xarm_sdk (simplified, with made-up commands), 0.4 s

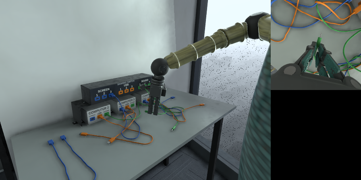R 696 -138 69, 9 8 -99, 68 -73 0, 10. Camera 79 353 430, 81 -50 -30, -53 -85 -2
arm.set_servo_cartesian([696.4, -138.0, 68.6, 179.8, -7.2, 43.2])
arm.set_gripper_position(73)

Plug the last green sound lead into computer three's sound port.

arm.set_servo_cartesian([739.7, -128.0, 61.9, 180.4, -9.1, 16.4])
arm.set_gripper_position(0)
